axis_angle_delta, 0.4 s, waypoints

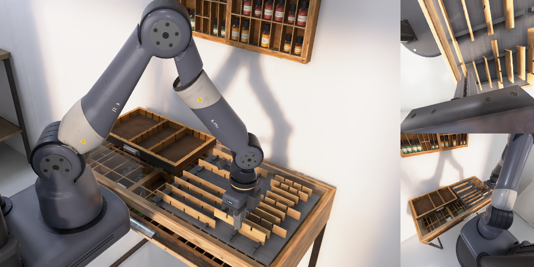R 332 -317 66, 0 0 -100, 100 -1 0, 3. Base. Camera -343 -670 780, 70 50 -51, 60 -80 3

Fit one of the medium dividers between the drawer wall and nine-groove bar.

position: 4.8 15.7 0.1; rotation: 0.92 0.24 0.32 0.1; gripper: 0.0
base: 0.0 0.0 0.0
